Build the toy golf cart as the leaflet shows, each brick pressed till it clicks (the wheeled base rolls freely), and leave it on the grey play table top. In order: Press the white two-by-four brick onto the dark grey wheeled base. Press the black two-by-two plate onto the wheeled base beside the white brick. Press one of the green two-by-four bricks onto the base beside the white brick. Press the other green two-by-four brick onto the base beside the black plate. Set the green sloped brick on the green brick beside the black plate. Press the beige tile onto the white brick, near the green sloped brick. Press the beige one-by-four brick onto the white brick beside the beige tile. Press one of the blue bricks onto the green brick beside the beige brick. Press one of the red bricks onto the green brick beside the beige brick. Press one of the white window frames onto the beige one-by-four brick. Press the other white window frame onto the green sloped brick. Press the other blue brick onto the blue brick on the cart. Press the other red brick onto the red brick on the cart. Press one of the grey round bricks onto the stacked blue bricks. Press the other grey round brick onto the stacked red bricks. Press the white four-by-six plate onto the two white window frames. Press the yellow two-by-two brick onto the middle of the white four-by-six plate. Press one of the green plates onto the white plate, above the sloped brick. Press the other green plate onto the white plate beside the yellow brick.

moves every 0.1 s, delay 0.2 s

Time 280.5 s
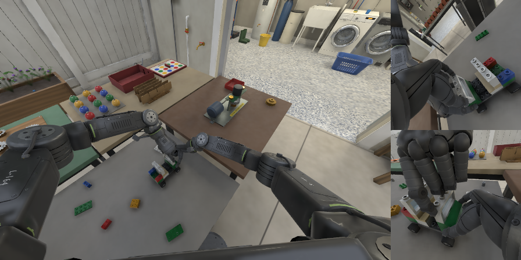C549 R471653334454571447424500566041t512503605i513574606m505538553r492535547l482535543e563599297 L469639331502600501424501565039t512496605i512427605m506463553r492464547l482465543e411568295 E496549

hold
L500506499
L500502499
L500498499t502474497i503527496
L500498499t501491500i501509500
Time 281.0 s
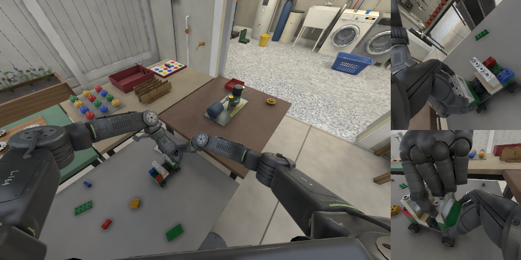C549 R471653335454571447424500566041t512503605i513574606m505538553r492535547l482535543e563599297 L470639331502600501424501565039t512496605i512427605m506463553r492464547l482465543e411568295 E496549

Lt500501500i500499500
hold
Lt499502500i499499500
Lt500502500i500498500
Lt500505500i500494500m500500501r500501501l500500501
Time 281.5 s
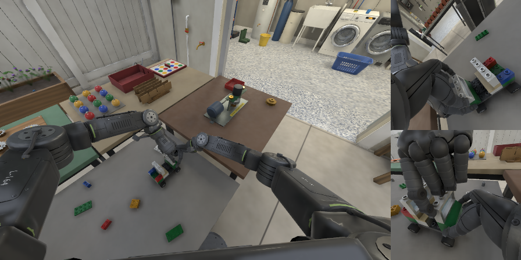C550 R471653334454571447424500566041t512503605i513574606m505538553r492535547l482535543e563599296 L469638331502600501424501565043t512499605i512424605m506463553r492464547l482465543e411568294 E496549

Lt500507500i500491500m500501505r500503503
Lt500505500m500500505r500501504l501502504
Li501498500m500500505r500501503l501503504
L500498498m500500505r500500505l500501504
L500490499l500500503
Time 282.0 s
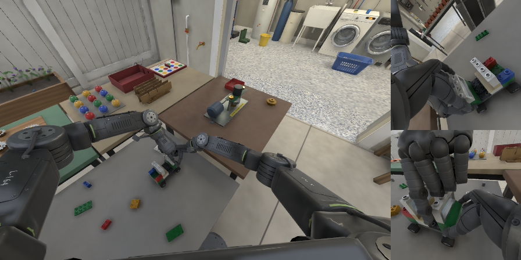C550 R471653334454571447424500565041t512503605i513574606m505538553r492535547l482535543e563599296 L469639331502600501424501565055t512506604i512415605m506463558r492466550l482467546e411568294 E496549

L500482499t500498500i500503500r500500504l500500503
L501477499t501496500i500505500e496488500
L501477499t501496500i500505500e497487501
Rt502513500r499501499 L500484499t500496500i500505500
Lt500496500i500505500
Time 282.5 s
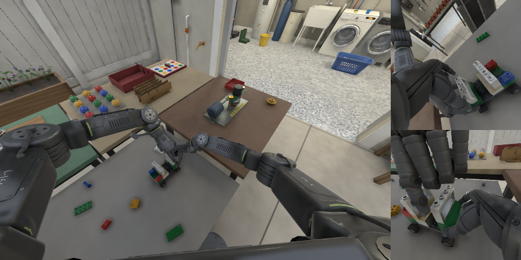C550 R471653334454571447424500565041t512503605i513574606m505538553r492535547l482535543e563599296 L470632331502600501424501565048t513502605i513421605m506463562r492466555l482467550e409564294 E496549

Lt500496500i500505500
Lt500496500i500505500
Lt500496500i500505500
Lt500496500i500505500
Lt500497500i500505500
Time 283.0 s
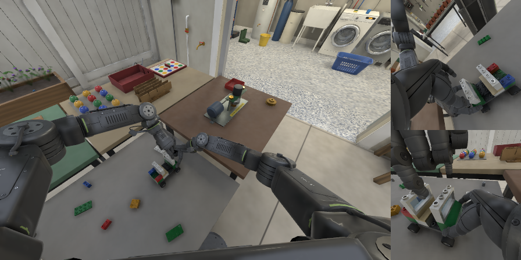C550 R471653334454571447424500565041t513503605i513574606m505538553r491536547l482535543e563599296 L469630331502600501424501565039t513497605i513428605m506463562r492466555l482467550e408563294 E496549

Lt500497500i500505500
Lt500497500i500504500
Lt500499500i500500501m499500502
Lt500505500i502491501m499498515
Lt500512500i504485500m499481534
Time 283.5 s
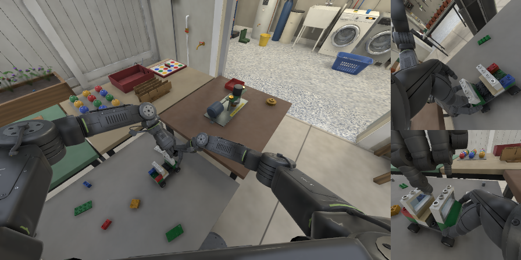C550 R471653334454571447424500565041t513503605i513574606m505538553r491536547l482535543e563599296 L469630331502600501424501565031t513492605i513435605m506463562r492466555l482467550e409563294 E496549

Lt500515499i505481498m500462537
Li505487499m501455526
Lt500507498m501465509
Lt500504499i502497499
Lm500492499
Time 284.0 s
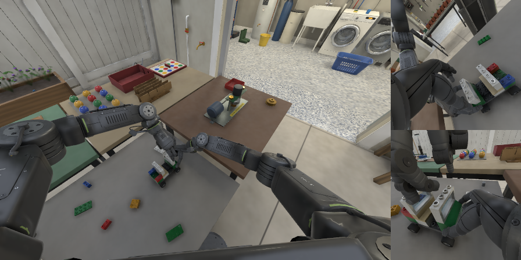C550 R471653334454571447424500565041t513503605i513574606m505538553r491536547l482535543e563599296 L469630331502600501424501565080t513508604i519413605m505418606r492466555l482467550e409563294 E496549

Lt500501500
Li500499500
hold
L500499499500499500500t500498500i500504501m500502500
L489499504500494500500t500493501i500512501m500508500
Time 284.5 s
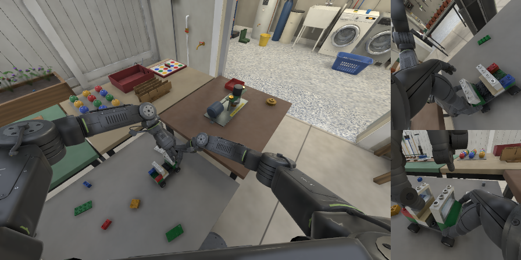C550 R471653334454571447424500565041t513503605i513574606m505538553r491536547l482535543e563599296 L469630331502600501424501565081t513511603i520411604m505411605r492466555l482467550e409563294 E496549

L474498511500488500500t500488501i500513500m500513500
L459497517500482500500t500485501i500511500m500513500
L452496520500479500500t500487500i500512500m500512500e480496487
L449496522500478500500t500488500i500513500m500512500
L449496522500478501500t500488500i500512500m500512500
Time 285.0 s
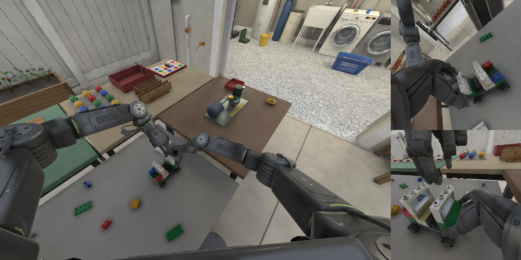C550 R471653334454571447424500565041t513503605i513574606m505538553r491536547l482535543e563599296 L458629336502600501413501550055t513494605i520428605m505426605r492466555l482467550e402563290 E496549

L449497521500477501500t500490500i500505500m500510500
L450497518500477501500t500497500i500503500m500505500
L451498514500477501500t500497500m500503500
L452499511501478500500t500496499i500504499m500502499e486498487
L453501507501478500500t500499500i500501500m500501500
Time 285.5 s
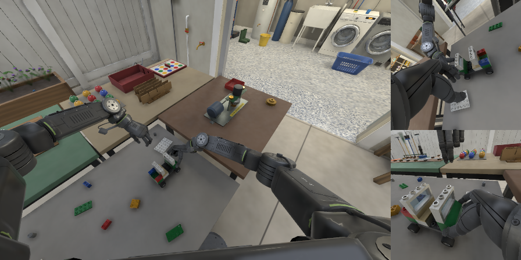C550 R472653334454571447424500565041t513503605i513574606m505538553r491536547l482535543e563599296 L433628345501600501401501515030t513483605i520440605m505440605r492466555l482467550e395562283 E496549

L454502503500478501500t500496499i500502500m500502500
L455503498500477501500t501487497i499506499m500506499r500500498l501500498
L456505495500477501500t500501500i500499500m500499500r499500500l501500500
L457507490500477500500t500504501
L459508486500478500500r500500501l500500501e483498475
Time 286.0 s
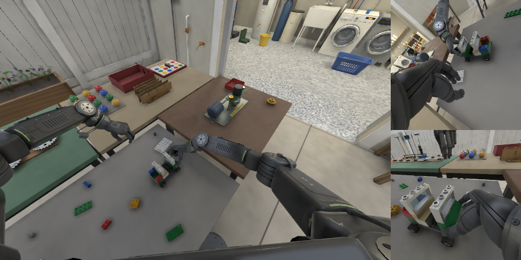C550 R472653334454571447424500565041t513503605i513574606m505538553r491536547l482535543e563599296 L415630346500600501401501484018t513474603i519445605m505444604r492466554l482467549e388561275 E496549

L460509481500478500500
L461510478500478501500
L461512473500477501500
L462513470500477500500
L463515465500477500500
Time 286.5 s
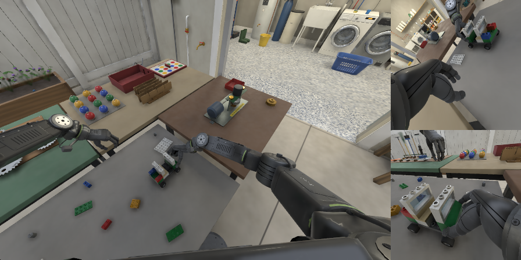C550 R472653334454571447424500565041t513503605i513574606m505538553r491536547l482535543e563599296 L395635337500600501414500449028t513481604i520441605m505440605r492466555l482467550e380561262 E496549

L465515463500477500500
L465516460499478500500
L465516459499478500500
L466516460500478500500
L468516462500479500500
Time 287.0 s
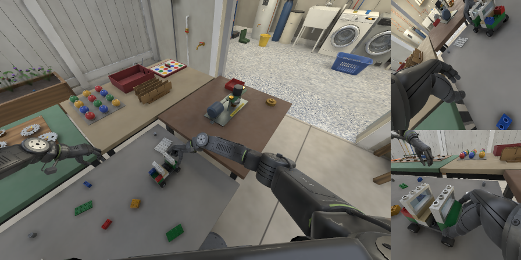C550 R472653334454571447424500565041t513503605i513574606m505538553r491536547l482535543e563599297 L381642323500600500434500425028t513481604i520441605m505440605r492466555l482467550e374559244 E496549

L473513468500482500500
L478510474500486500500
L487506483500491501500
L494503491
hold
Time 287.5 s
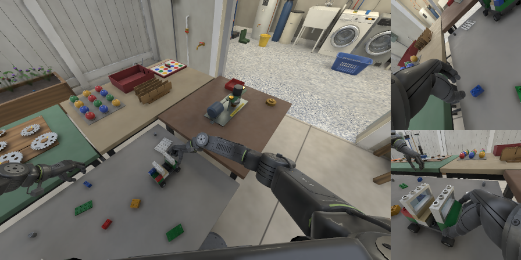C549 R472653334454571447424500565041t513503605i513574606m505538553r491536547l482535543e563599297 L370647310500600500455500411028t513481604i520441605m505440605r492466555l482467550e373557235 E496549

hold
hold
hold
hold
hold
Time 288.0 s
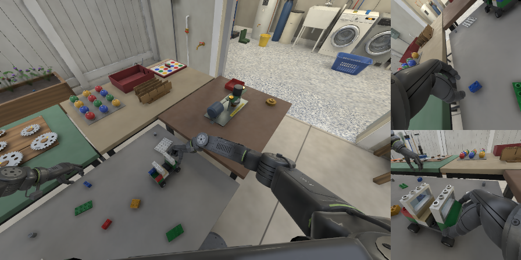C550 R472653334454571447424500565041t513503605i513574606m505538553r491536547l482535543e563599297 L369648309499600500456500410028t513481604i520441605m505440605r492466555l482467550e373557234 E496549

L508508496502501504500
L514517493504501508500
L517522490505501511500
L514521491505501510500
L509519495504500507500
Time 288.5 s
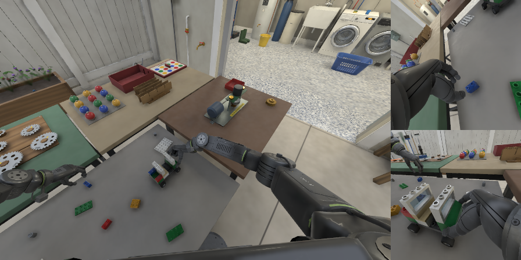C550 R472653334454571447424500565041t513503605i513574606m505538553r491536547l482535543e563599297 L372653308492600504455500411028t513481604i520441605m505440605r492466555l482467550e373558233 E496549

L505518498502500503500
L501516499
L500513500
L500508499
L501503499
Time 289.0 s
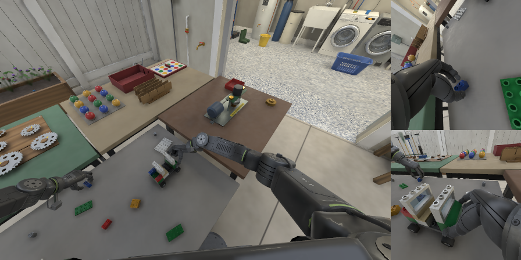C550 R472653334454571447424500565041t513503605i513574606m505538553r491536547l482535543e563599297 L374661307486599507455500411028t513481604i520441605m505440605r492466555l482467550e373561235 E496549

hold
Lt500497500i500502500m500502500
Lt500495500i500504500m500504500
Li500504500
Lt500496500i500504500m500504500
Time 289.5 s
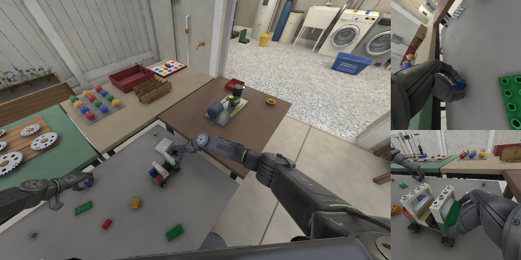C550 R472653334454571447424500565041t513503605i513574606m505538553r491536547l482535543e563599297 L374662307486599507455500411022t513477604i520443605m505443605r492466555l482467550e373562236 E496549

Lt500496500i500504500m500504500
Li500504500m500504500
Lt500496500i500504500m500504500
Lt500501500i500505500m500504500
Lt500497499i500501500m500501500
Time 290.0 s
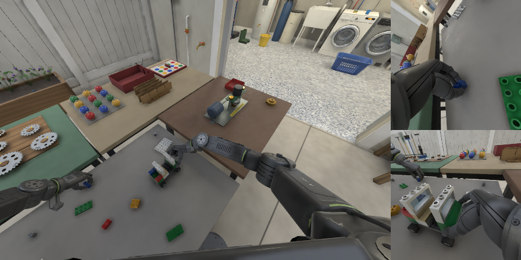C550 R472653334454571447424500565041t513503605i513574606m505538553r491536547l482535543e563599297 L374661307486599507455500411014t513474605i520448605m505448605r492466555l482467550e373562236 E496549

Lt501490497i499503499m500502499r500500498l500500498
Lt501484495i499504498m500504498
Lt501485495i499506497m500505497r500500497l501500498
Lt501486495i499508497m500507497l501500498
Lr500500498
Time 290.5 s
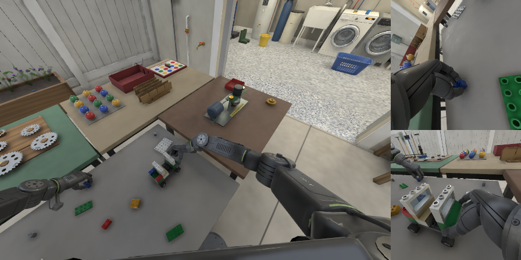C550 R472653334454571447424500565041t513503605i513574606m505538553r491536547l482535543e563599297 L374662307486599507455500411011t513472604i520448605m505448605r492466553l482467548e373562236 E496549

Lr500500498l500500498
Lr500500498l500500498
hold
Lr500500498l500499498
hold
hold
L501498500r500499499l500499499
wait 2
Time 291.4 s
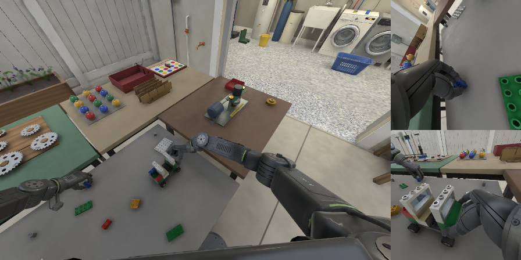C550 R472653334454571447424500565041t513503605i513574606m505538553r491536547l482535543e563599297 L374662307486599507455500411011t513472604i520449605m506448605r492466549l482466544e373562236 E496549

Lt502487496r499499499l500499499
hold
hold
L503487500500503500500
L507477500500506500500
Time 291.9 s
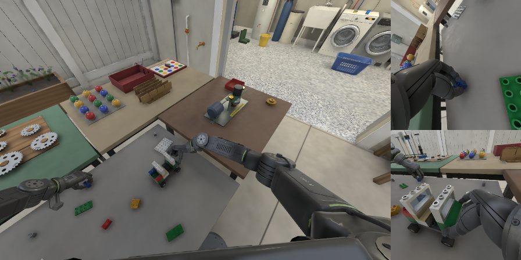C550 R472653334454571447424500565041t513503605i513574606m505538553r491536547l482535543e563599297 L374661307486599507455500411011t513472604i520449605m506448605r491465547l482465543e373562236 E496549

L516475501500511500500
L525481501500517500500
L531486502500521500500
L533488503500522500500
L534488503500522500500
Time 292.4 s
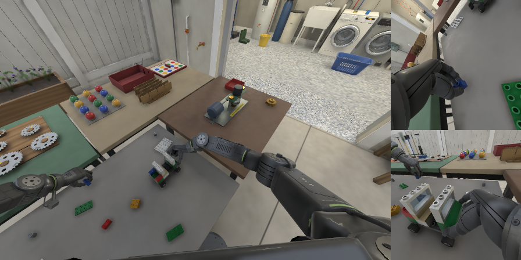C549 R472653334454571447424500565041t513503605i513574606m505538553r491536547l482535543e563599297 L380654308488599509442500419011t513472604i520449605m506448605r491465547l482465543e373558234 E496549

L534488503500522500500
L534488503500523500500
L534489503500523500500
L534489503500523499500
L533489502500523499500
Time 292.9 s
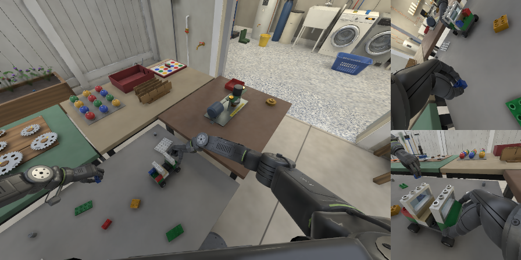C550 R472653334454571447424500565041t513503605i513574606m505538553r491536547l482535543e563599297 L394649309491599512418499443011t513472604i520449605m506448605r491465547l482465543e373559236 E496549

L534488502500522499500e502502516
L534488503500522500500
L533489503500522500500
L534489503500523500500
L533489503500523500500
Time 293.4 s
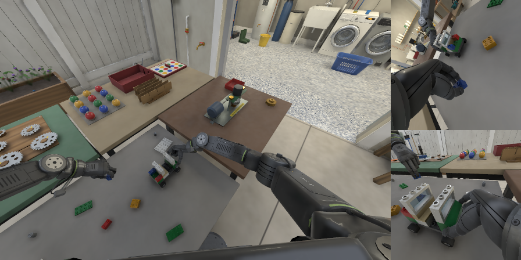C550 R472653334454571447424500565041t513503605i513574606m505538553r491536547l482535543e563599297 L410644311496599515403500476011t513472604i520449605m506448605r491465547l482465543e374559242 E496549

L534489503500523500500
L534488503500522500500
L534488503500522500500
L533489502500522500500
L533489503500523500500
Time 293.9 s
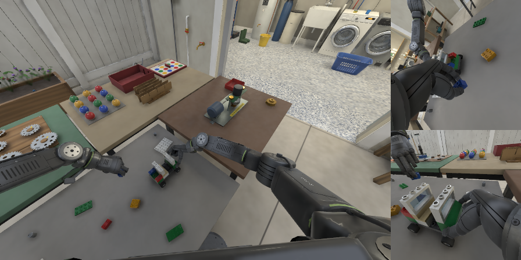C550 R472653334454571447424500565041t513503605i513574606m505538553r491536547l482535543e563599297 L424640313501599515401500510011t513472604i520449605m506448605r491465547l482465543e376562251 E496549

L533489503500523500500e512502530
L534489503500523500500
L534489503500522500500
L533489503499522500500
L531489503500520500500
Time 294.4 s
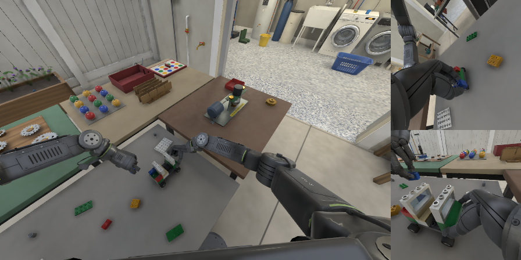C550 R472653334454571447424500565041t513503605i513574606m505538553r491536547l482535543e563599297 L437636314506599514409500541011t513472604i520449605m506448605r491465547l482465543e381563263 E496549

L527491502500518500500
L519494501500512500500
hold
hold
hold
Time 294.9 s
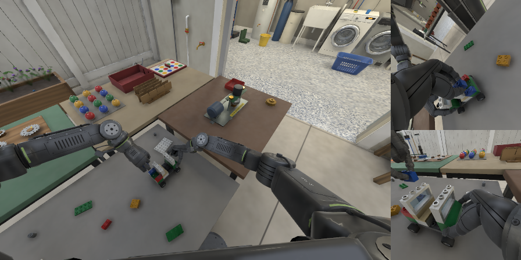C550 R471653334454571447424500565041t513503605i513574606m505538553r491536547l482535543e563599296 L448632316509599512422500563011t513472604i520449605m506448605r491465547l482465543e386564272 E496549

hold
hold
hold
hold
hold
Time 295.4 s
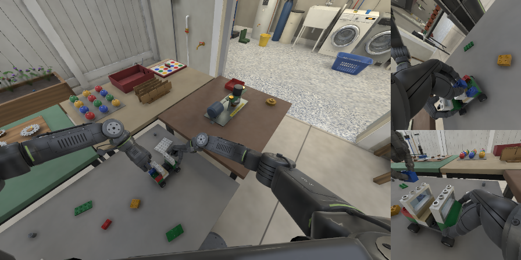C550 R472653334454571447424500565041t513503605i513574606m505538553r491536547l482535543e563599296 L448632316509599512423500563011t513472604i520449605m506448605r491465547l482465543e386564272 E496549

hold
L502508500
L503516502500499499500
L504521503i499507498m499507497r500499499
L504520503
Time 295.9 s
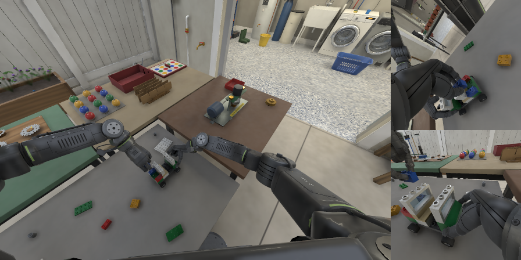C550 R472653334454571447424500565041t513503605i513574606m505538553r491536547l482535543e563599297 L448634316510599511423500563011t513472604i520449605m506448605r491465547l482465543e387565273 E496549

L504517502e507506507
L503513500
L502509500
L501505500
hold
